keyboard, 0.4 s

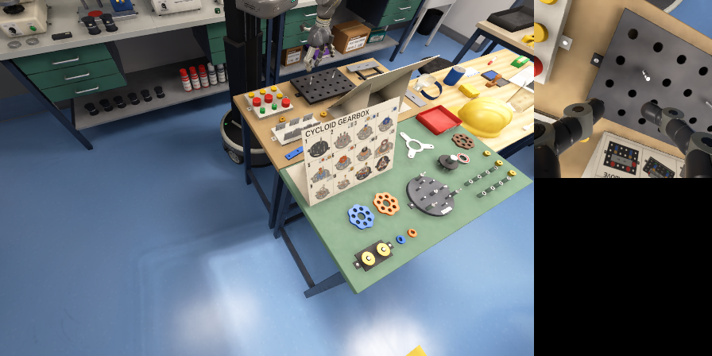R 250 607 1043, 0 100 0, 65 0 76, 40, tips 0 -33 176, 30 124 157, 0 30 178, -30 124 157. Base. Camera 1588, 3 84 54, 100 -4 0

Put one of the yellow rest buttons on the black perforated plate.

> a73 f1 s5 e29
